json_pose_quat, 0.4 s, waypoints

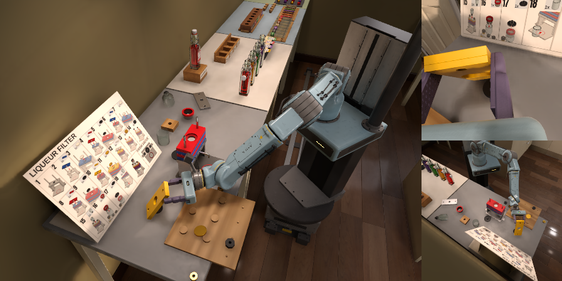R 863 82 951, 95 -31 -4, -31 -95 1, 55. Base. Camera 1024 636 1689, -37 -62 -69, -87 50 1
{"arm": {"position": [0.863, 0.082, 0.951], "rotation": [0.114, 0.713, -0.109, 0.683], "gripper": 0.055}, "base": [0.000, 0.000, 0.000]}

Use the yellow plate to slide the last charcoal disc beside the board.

{"arm": {"position": [0.844, 0.088, 0.960], "rotation": [0.115, 0.713, -0.110, 0.683], "gripper": 0.046}}
